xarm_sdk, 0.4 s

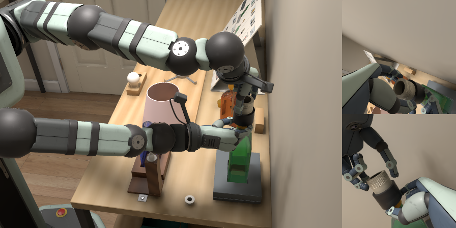R 662 244 987, 25 95 -20, 97 -25 -1, 14, tips 14 21 104, 14 58 105, 5 38 53, -8 36 46. L 665 247 1049, 1 0 -100, -6 -100 0, 51, tips 13 -7 105, 20 -71 105, 6 -71 105, -8 -34 55. Base. Camera 829 -372 1545, -38 67 -64, 89 46 -5
right.set_servo_cartesian([662.1, 243.8, 987.4, -177.9, -78.2, 73.2])
right.set_gripper_position(148)
right.move_thumb(13.9, 21.4, 104.1)
right.move_index(13.8, 58.4, 104.7)
right.move_middle(5.3, 37.7, 52.9)
right.move_ring(-8.3, 35.8, 46.4)
left.set_servo_cartesian([664.5, 246.9, 1049.0, -179.7, -0.7, -3.2])
left.set_gripper_position(538)
left.move_thumb(12.8, -7.4, 104.6)
left.move_index(20.4, -70.7, 105.4)
left.move_middle(5.6, -71.4, 105.4)
left.move_ring(-8.2, -33.6, 55.4)
base.move(0.0, 0.0, 0.0)

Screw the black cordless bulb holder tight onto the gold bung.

right.set_servo_cartesian([662.0, 244.0, 985.8, -177.6, -78.1, 72.9])
right.set_gripper_position(0)
right.move_thumb(18.0, 60.8, 83.0)
right.move_index(19.7, 18.8, 81.8)
right.move_ring(-8.3, 35.8, 46.3)
left.set_servo_cartesian([664.2, 247.6, 1048.6, -180.0, -0.7, -3.3])
left.set_gripper_position(504)
left.move_thumb(12.8, -9.4, 104.6)
left.move_index(20.4, -68.7, 105.4)
left.move_middle(5.6, -68.4, 105.4)
left.move_ring(-8.2, -33.5, 54.9)
